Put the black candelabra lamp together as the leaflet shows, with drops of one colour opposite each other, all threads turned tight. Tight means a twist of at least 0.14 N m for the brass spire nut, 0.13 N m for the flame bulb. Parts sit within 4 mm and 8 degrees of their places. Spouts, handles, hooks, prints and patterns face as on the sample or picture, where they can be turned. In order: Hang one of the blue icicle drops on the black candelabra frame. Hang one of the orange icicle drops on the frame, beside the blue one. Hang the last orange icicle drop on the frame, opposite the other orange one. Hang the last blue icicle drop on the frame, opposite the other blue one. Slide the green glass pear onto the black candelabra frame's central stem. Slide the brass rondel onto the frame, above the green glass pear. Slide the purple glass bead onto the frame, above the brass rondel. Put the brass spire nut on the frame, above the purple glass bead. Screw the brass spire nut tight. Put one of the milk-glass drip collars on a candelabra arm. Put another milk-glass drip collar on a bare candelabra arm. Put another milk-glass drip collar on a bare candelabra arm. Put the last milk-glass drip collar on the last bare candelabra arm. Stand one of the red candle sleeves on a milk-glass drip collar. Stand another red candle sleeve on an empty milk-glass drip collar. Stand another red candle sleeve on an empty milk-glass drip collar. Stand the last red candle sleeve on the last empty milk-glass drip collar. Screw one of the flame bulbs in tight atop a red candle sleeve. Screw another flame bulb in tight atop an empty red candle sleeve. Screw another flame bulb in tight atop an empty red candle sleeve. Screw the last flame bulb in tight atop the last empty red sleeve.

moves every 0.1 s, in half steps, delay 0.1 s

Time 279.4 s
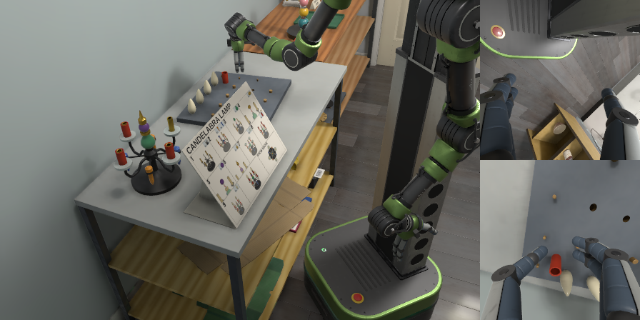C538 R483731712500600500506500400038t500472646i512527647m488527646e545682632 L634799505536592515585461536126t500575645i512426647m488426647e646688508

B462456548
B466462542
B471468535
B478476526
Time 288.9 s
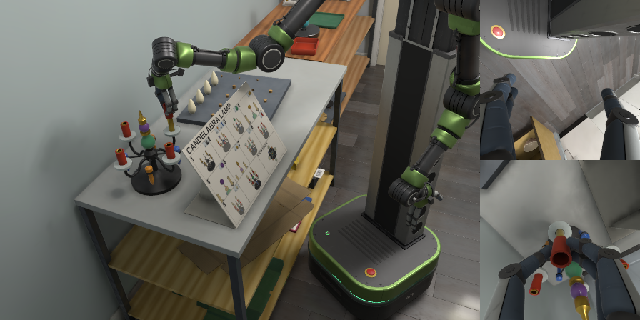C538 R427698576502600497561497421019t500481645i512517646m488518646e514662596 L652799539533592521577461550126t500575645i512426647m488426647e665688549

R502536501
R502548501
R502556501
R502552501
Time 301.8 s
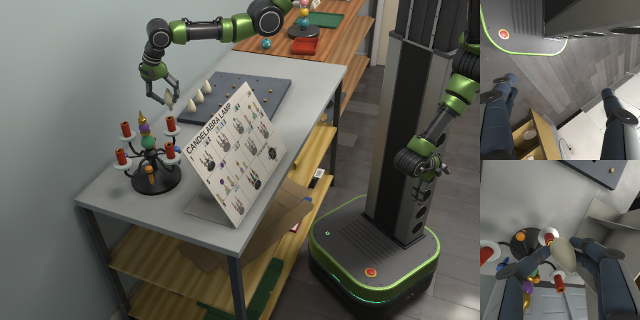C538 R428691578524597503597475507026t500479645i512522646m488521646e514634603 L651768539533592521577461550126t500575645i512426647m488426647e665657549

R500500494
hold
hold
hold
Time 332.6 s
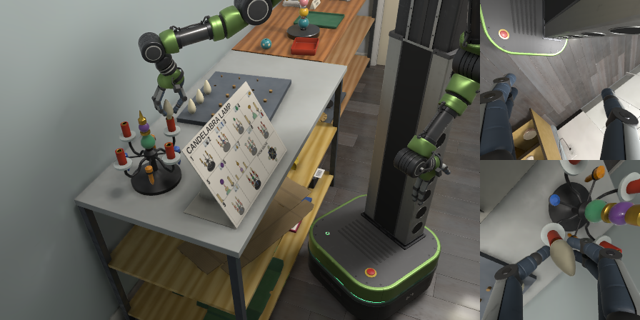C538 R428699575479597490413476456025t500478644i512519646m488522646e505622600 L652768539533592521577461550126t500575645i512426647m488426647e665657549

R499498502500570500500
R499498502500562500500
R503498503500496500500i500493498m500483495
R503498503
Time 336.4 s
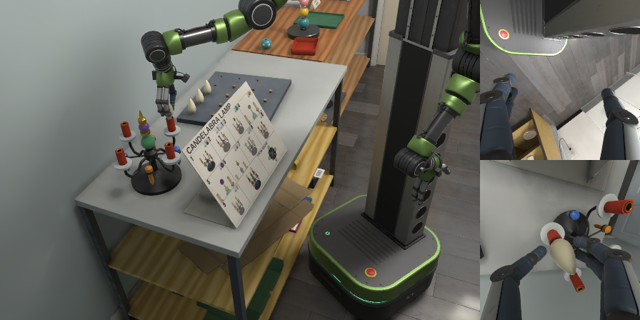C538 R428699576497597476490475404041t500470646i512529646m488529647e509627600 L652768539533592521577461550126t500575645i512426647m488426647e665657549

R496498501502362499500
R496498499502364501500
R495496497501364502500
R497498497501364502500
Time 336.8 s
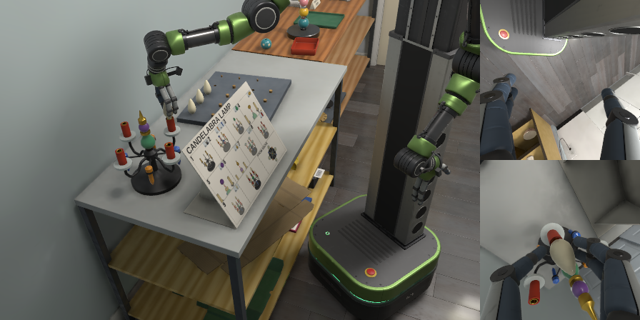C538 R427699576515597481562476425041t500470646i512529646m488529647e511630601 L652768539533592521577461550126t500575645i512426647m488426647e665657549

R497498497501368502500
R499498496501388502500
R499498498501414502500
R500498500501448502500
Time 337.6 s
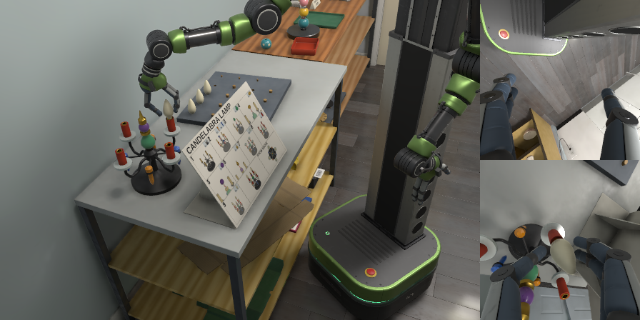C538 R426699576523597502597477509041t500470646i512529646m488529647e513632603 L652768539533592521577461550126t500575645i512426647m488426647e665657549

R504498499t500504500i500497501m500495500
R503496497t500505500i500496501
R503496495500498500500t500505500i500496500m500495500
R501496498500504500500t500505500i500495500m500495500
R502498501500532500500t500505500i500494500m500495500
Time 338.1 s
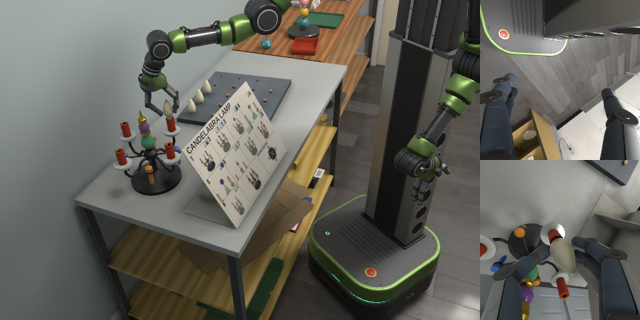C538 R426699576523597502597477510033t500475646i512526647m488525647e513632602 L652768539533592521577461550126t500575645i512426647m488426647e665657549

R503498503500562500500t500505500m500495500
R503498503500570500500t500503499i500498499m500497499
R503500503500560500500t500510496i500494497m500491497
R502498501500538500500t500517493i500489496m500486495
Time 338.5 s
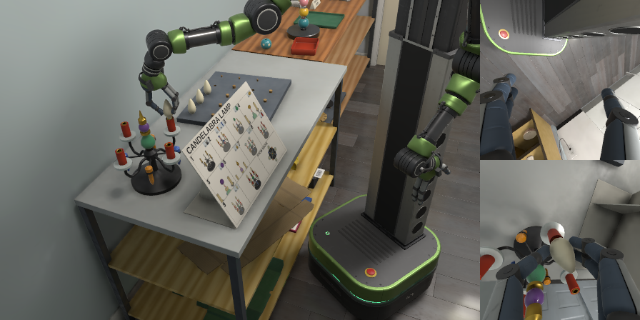C538 R426699576523597496596476485029t500477646i512522647m488523647e512631602 L652768539533592521577461550126t500575645i512426647m488426647e665657549

Rt500519492i500488496m500483494
R501496498t500518493
R501496498
Rt500517494
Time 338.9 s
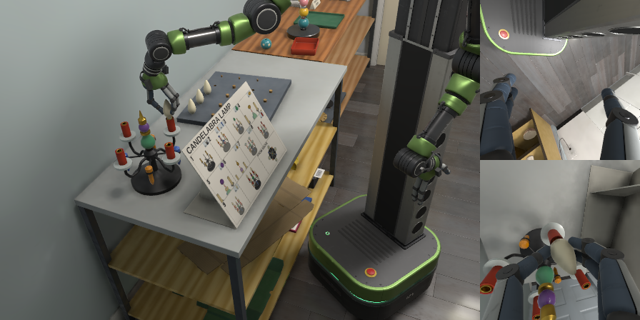C538 R426699576523597492592476470026t500479645i512521646m488523647e512631602 L651768539533592521577461550126t500575645i512426647m488426647e665657549

hold
Rt500509497i500494498m500491497
Rt500500499i500499500m500499500
Rt500499500i500501500m500501500
Rt500498500i500503500m500503500
Rt500497500i500504500m500504500
Rt500492500i500508500m500506500
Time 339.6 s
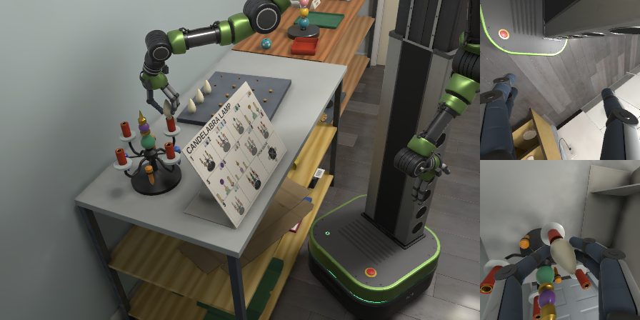C538 R426699576522597492592476470030t500477645i512522646m488525647e512631602 L652768539533592521577461550126t500575645i512426647m488426647e665657549

Ri500509500
Ri500506501
Rt500497501i500502501
hold
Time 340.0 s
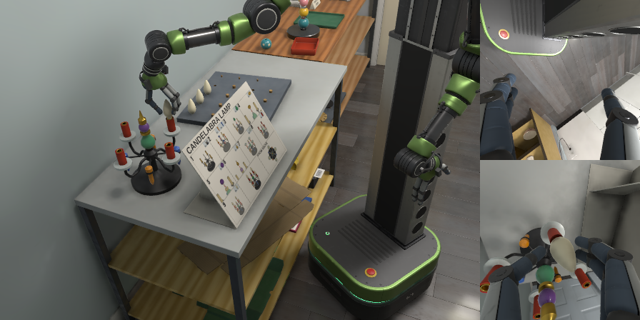C538 R426699576522597492592476469045t500469645i512531647m488531647e512631601 L652768539533592521577461550126t500575645i512426647m488426647e665657549

Ri500499500
hold
R502480501
R502448499500496500500
R502418501500494500500
R502402499500492500500
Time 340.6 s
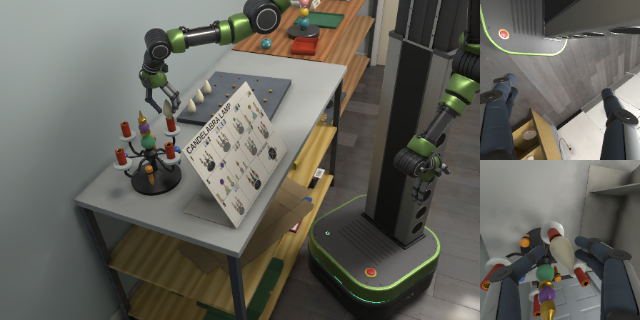C538 R426696576522597493592476470046t500468646i512531647m488531647e512631602 L651768539533592521577461550126t500575645i512426647m488426647e665657549

R504414501500492500500
R504444501
hold
hold
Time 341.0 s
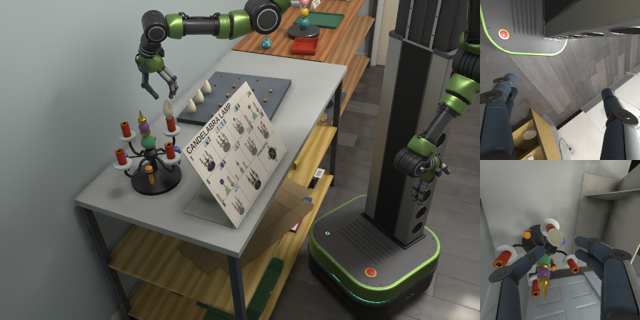C538 R426682576522597493594477474046t500468646i512531647m488531647e512631602 L652768539533592521577461550126t500575645i512426647m488426647e665657549

hold
hold
R505504524500502500500t500497500i500504500m500504500
R510512549500504500500t500492500i500509500m500509500
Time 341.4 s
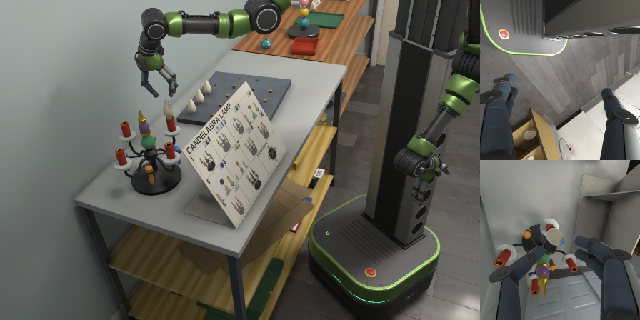C538 R426682576523597494594476474046t500468646i512531647m488531647e512631602 L651768539533592521577461550126t500575645i512426647m488426647e665657549

R515522585500506500500
R520528609499508498500
R520532623499508498500
R521534627499508498500
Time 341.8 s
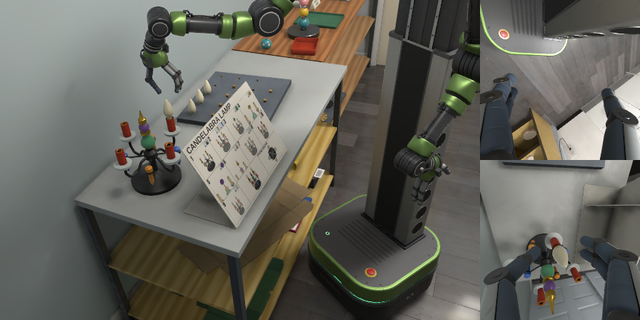C538 R428685590523597492593476471061t500461646i512539647m488539647e515636607 L652768539533592521577461550126t500575645i512426647m488426647e665657549

R522534629499510498500
R522534629499510498500t500499500
R522532629499510498500
R522534629499508498500
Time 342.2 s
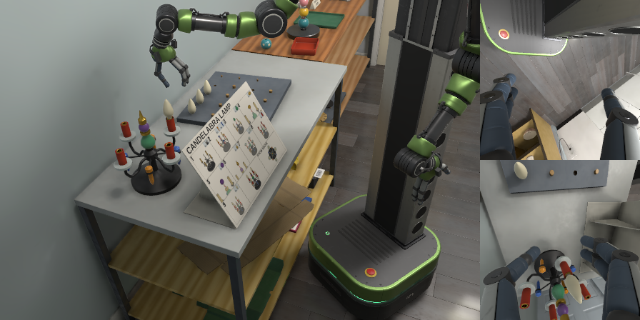C538 R431691611524597491590475466062t500460646i512539647m488539647e519641617 L652768539533592521577461550126t500575645i512426647m488426647e665657549

R522534629499508498500
R523534628499508498500
R523532626499510498500
R523532628499510498500
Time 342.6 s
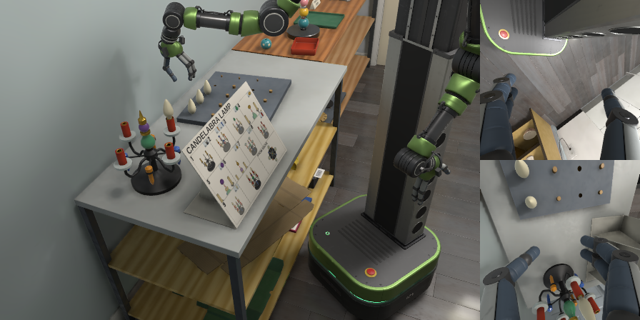C538 R434697633524596489588473462063t500460646i512539647m488539647e522644626 L652768539533592521577461550126t500575645i512426647m488426647e665657549

R523534628499510498500
R521534627499508498500
R520532625499508498500
R520530617499508498500
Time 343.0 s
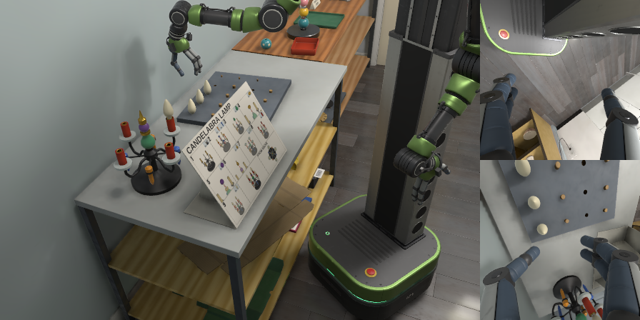C538 R437702651525596487586472458063t500460646i512539647m488539647e524644634 L651768539533592521577461550126t500575645i512426647m488426647e665657549

R517522597
R514516571502504499500
R509508541
hold
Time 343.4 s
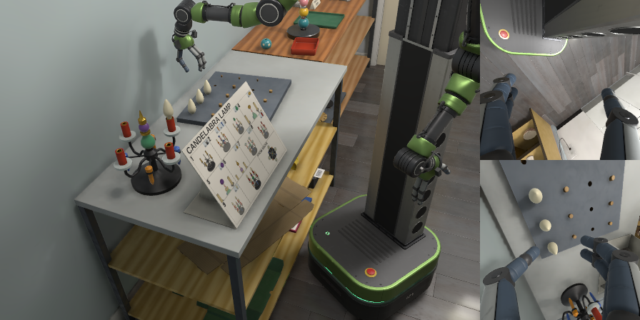C538 R440707669526596485584470455063t500460646i512539647m488539647e522641642 L651768539533592521577461550126t500575645i512426647m488426647e665657549

hold
hold
hold
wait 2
R504506499e500510500 L502510499e500510500
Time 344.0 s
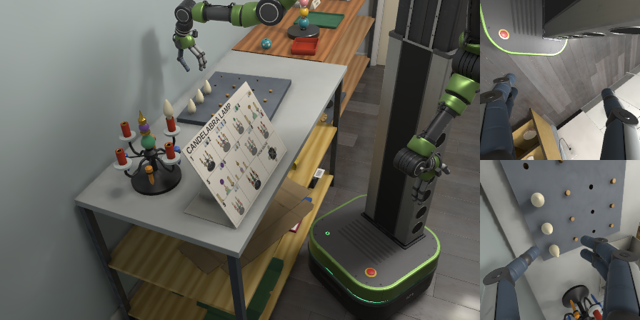C538 R440708671526596486584471454063t500460646i512539647m488539647e522641643 L651768539533592521577461550126t500575645i512426647m488426647e665657549

R504522499e500526500 L502526499e500526500
R504542499e500542500 L502544499e498542499
R502558499e498548501 L502558499e495552495
R502560499e498550501 L502562499e493556496
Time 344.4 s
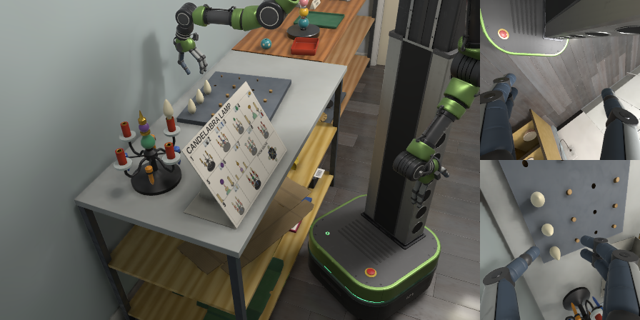C538 R440711671526596486584471454063t500460646i512539647m488539647e523645643 L651771539533592521577461550126t500575645i512426647m488426647e665660549

R502558499e498552501 L502560499e495556495
R502552499e500554500 L502556499e499554498
R502544499e500554500 L502548499e505552503
R502530499e502548499 L502534499e510544507
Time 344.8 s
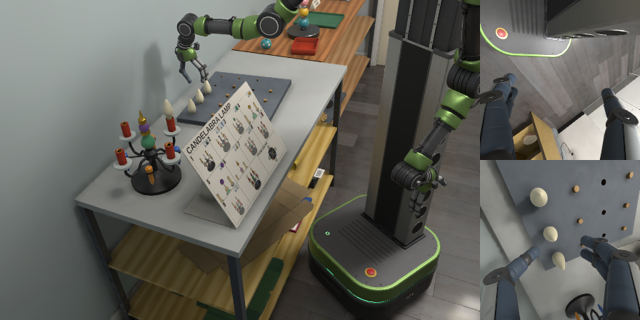C538 R440723671526596486584471454063t500460646i512539647m488539647e522653643 L651783539533592521577461550126t500575645i512426647m488426647e664669548

hold
R504504499
hold
hold
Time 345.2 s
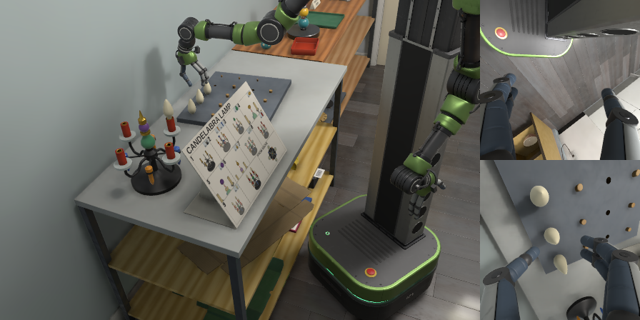C538 R440725671526596486584471454063t500460646i512539647m488539647e522659643 L652786539533592521577461550126t500575645i512426647m488426647e665675549

hold
R502518499500502500500t500504500i500496500m500496500
R500540500t500505500i500495500m500495500
R500560500t500505500i500495500
R500570500t500505500i500495500m500495500
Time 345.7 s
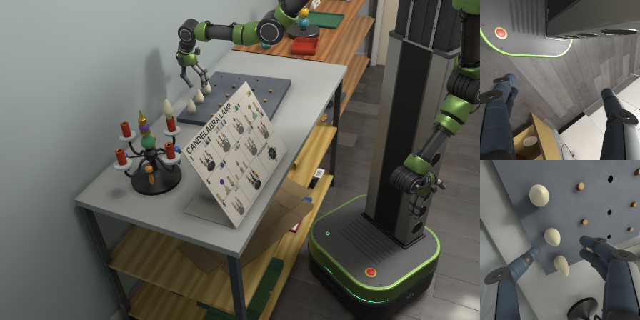C538 R440728671526596486584471454058t500462646i512537647m488537647e522659643 L651786539533592521577461550126t500575645i512426647m488426647e665675549

R502568499t500505500i500495500m500494500
R504560499t500506500i500495500m500494500
R504544499t500506500i500495500m500494500
R504530499t500506500i500494500m500494500
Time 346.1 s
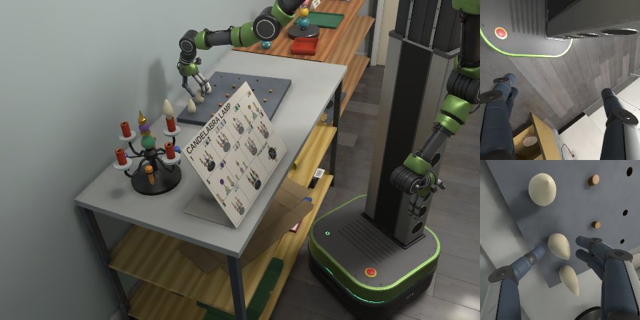C538 R440740671526595486583470454046t500468646i512531647m488531647e519656644 L651786539533592521577461550126t500575645i512426647m488426647e665675549

R502516499t500506500i500494500m500494500
Rt500506500i500494500m500494500
Rt500506500i500494500m500494500
Rt500506500i500494500m500494500
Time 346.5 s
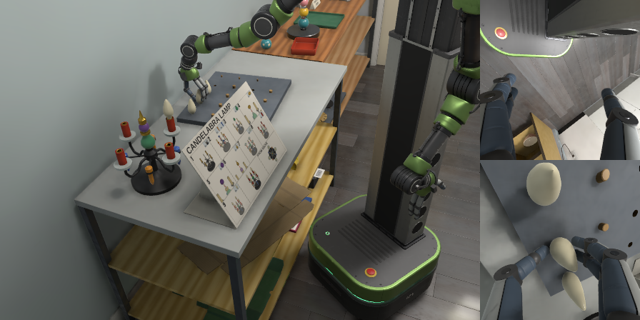C538 R440744671526596486583471453032t500475646i512525647m488524647e517654645 L651786539533592521577461550126t500575645i512426647m488426647e665675549

Rt500502499i500499499m500498499
Rt500507497i500495498m500494498
Rt500512495i500491497m500491496
Rt500515494i500489496m500488496
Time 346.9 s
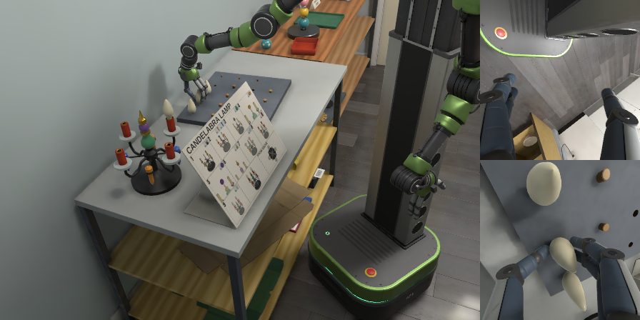C538 R440744671526596486584471453028t500477646i512523647m488522647e517654645 L651786539533592521577461550126t500575645i512426647m488426647e665675549

Rt500514495i500489497
hold
hold
hold
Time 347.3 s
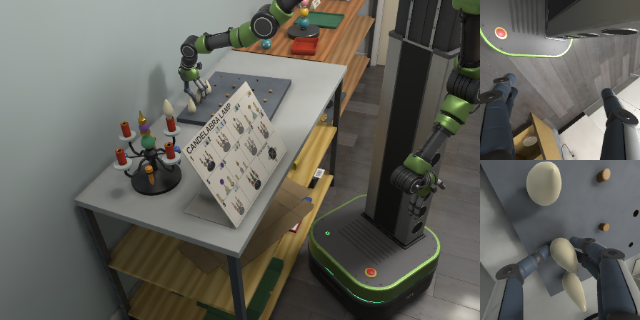C538 R440744671526596486584471453026t500479645i512522646m488522647e517654645 L651786539533592521577461550126t500575645i512426647m488426647e665675549

hold
R502496499
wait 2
R502486499
R502474499
R502460499
R501448498
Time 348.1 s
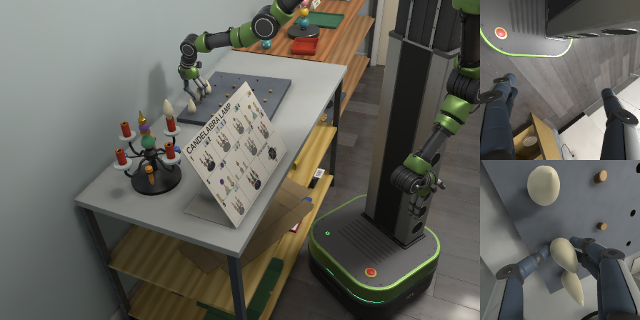C538 R440742671526596486584471453026t500479645i512522646m488522647e518655644 L651786539533592521577461550126t500575645i512426647m488426647e665675549

R496424493
R486404481500498500500
R461404459500492500500
R439418436498486501500
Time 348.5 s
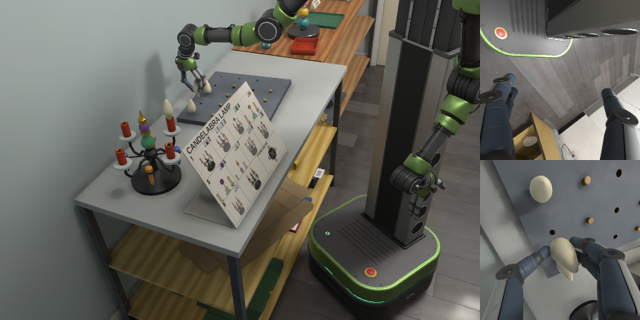C538 R438729669525596486584471454026t500479645i512522646m488522647e520658643 L651786539533592521577461550126t500575645i512426647m488426647e665675549

R421434418498482501500
R416444407498482501500
R418446400500480500500
R427446394500480500500
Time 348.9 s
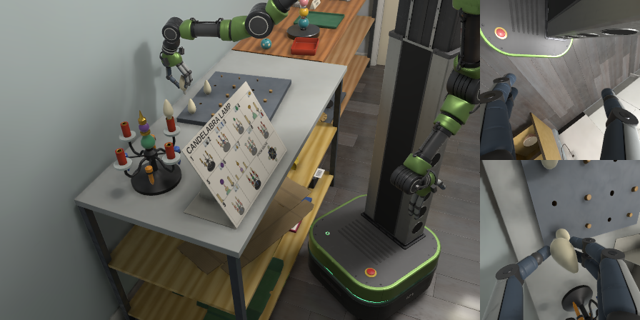C538 R425719656527596488588471462026t500479645i512522646m488522647e512651639 L651786539533592521577461550126t500575645i512426647m488426647e665675549

R438446389500480500500
R448446382498480501500
R457446377498480501500
R465446375498478501500
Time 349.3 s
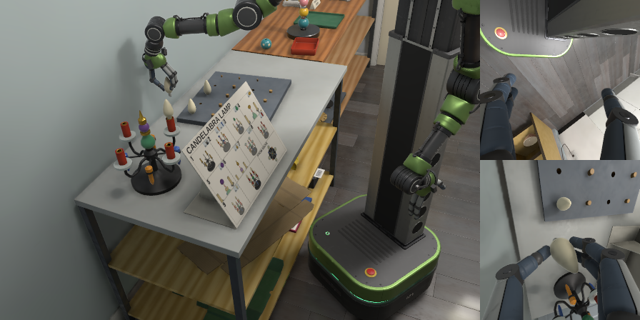C538 R414710637528596491592470473026t500479645i512522646m488522647e501639631 L651786539533592521577461550126t500575645i512426647m488426647e665675549

R475446372498478501500
R482448370499478502500
R492448369501478502500
R499446369500478500500
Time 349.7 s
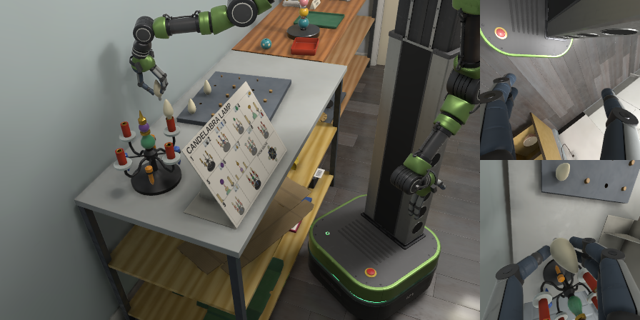C538 R410702616529596494594471485026t500479645i512522646m488522647e496632622 L651786539533592521577461550126t500575645i512426647m488426647e665675549

R509448369500478500500
R513448370498478501500
R520448370498478501500
R524448371500478500500
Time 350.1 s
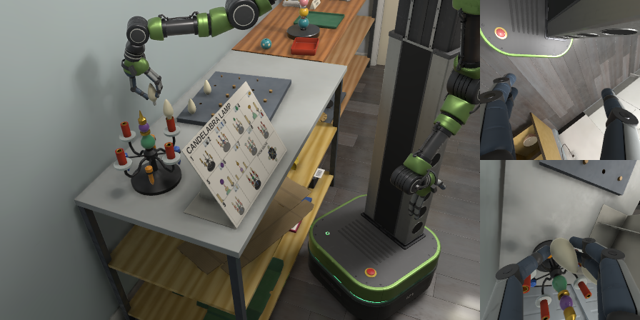C538 R410694595529596498596471497026t500479645i512522646m488522647e496630611 L651786539533592521577461550126t500575645i512426647m488426647e665675549

R530448371500478500500
R537448371500480500500
R542448374500480500500
R546448375500478500500
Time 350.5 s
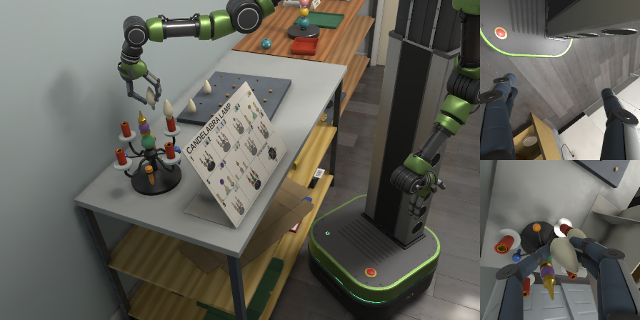C538 R415686573529596502595471509026t500479645i512522646m488522647e498629600 L651786539533592521577461550126t500575645i512426647m488426647e665675549

R549450378499478498500
R553452379499478498500
R558462380500476500500
R559478384500476500500
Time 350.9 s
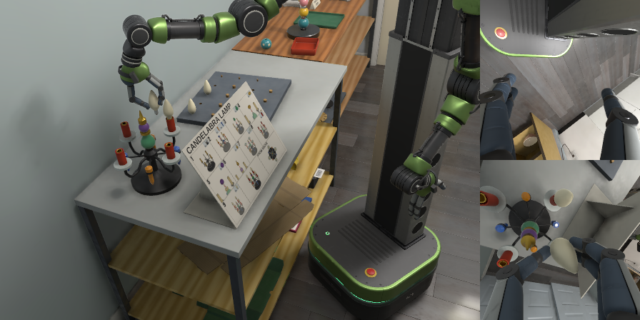C538 R422678553529596506593470521026t500479645i512522646m488522647e501628590 L652786539533592521577461550126t500575645i512426647m488426647e665675549

R550524403498480501500
R538566429
R522588461
R512582482500498500500
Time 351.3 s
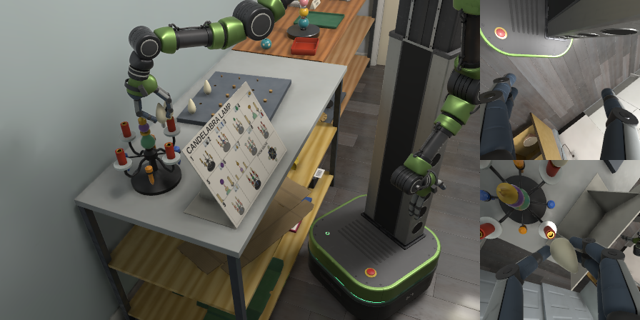C538 R430682537528596508591471531026t500479645i512522646m488522647e505627582 L652786539533592521577461550126t500575645i512426647m488426647e665675549

R505554496
hold
R502508501
hold
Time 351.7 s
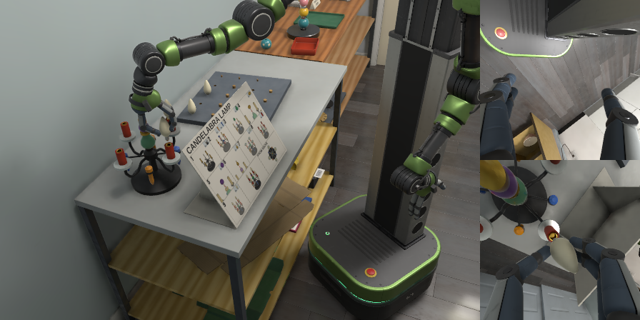C538 R431691536528596509590471531026t500479645i512522646m488522647e505627580 L651786539533592521577461550126t500575645i512426647m488426647e665675549

hold
hold
R503508503
R503516503502500501500
R505520503t500512496i500488496m500488496
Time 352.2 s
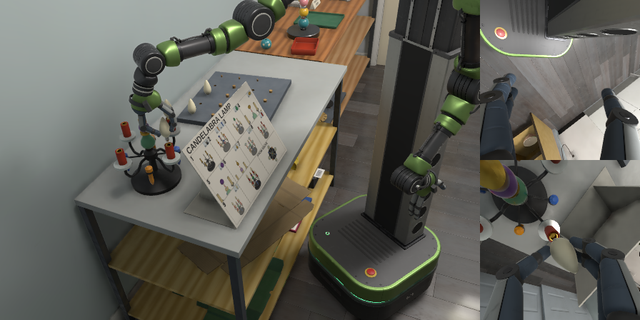C538 R431692536528596509590471531026t500479645i512522646m488522647e505627580 L652786539533592521577461550126t500575645i512426647m488426647e665675549

R504520501
R504520501
R502518501
R502512501
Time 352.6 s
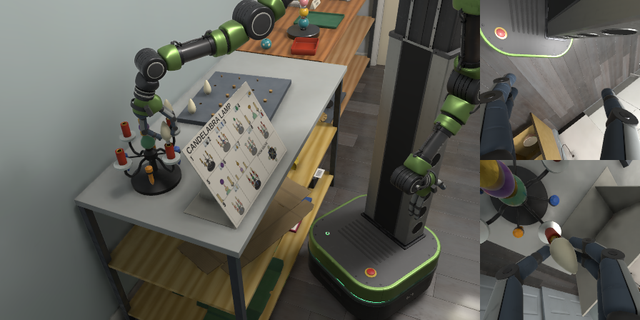C538 R431695536528596510590471531026t500479645i512522646m488521646e505626580 L652786539533592521577461550126t500575645i512426647m488426647e665675549

hold
hold
hold
R503502503500522500500
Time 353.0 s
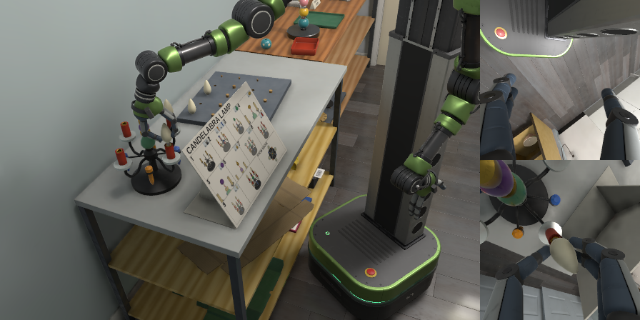C538 R431697536527596510591471531026t500479645i512522646m488521646e505625580 L652786539533592521577461550126t500575645i512426647m488426647e665675549

R501502504500546500500t500513496m500487496
R502502506500584500500
R504502507500614500500
R505502509500636500500
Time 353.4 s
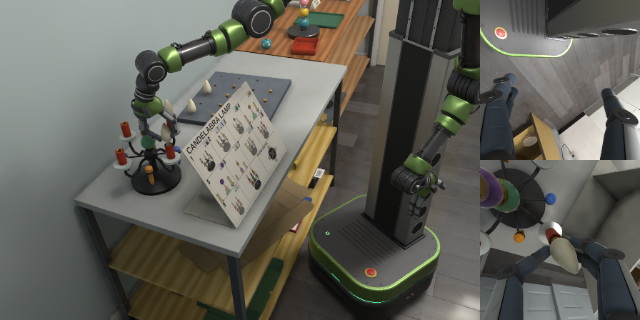C538 R431697536529596505594471517026t500479645i512522646m488521646e505624580 L652786539533592521577461550126t500575645i512426647m488426647e665675549

R505502509500644500500
R507502509500648500500
R508502508502648499500
R510502506502650499500
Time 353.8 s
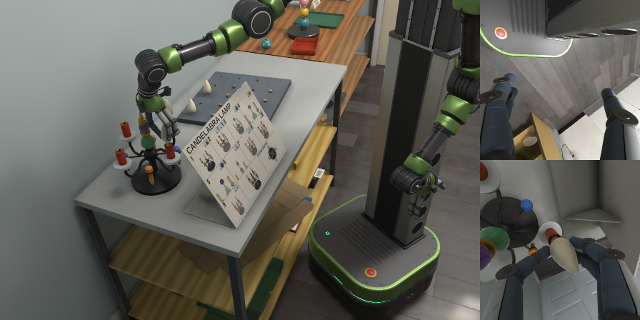C538 R431697537525595484581470449026t500479645i512522646m488521646e505625580 L652786539533592521577461550126t500575645i512426647m488426647e665675549

R509502504502650499500
R511502503502648499500
R511502501502648499500
R510502499499648498500
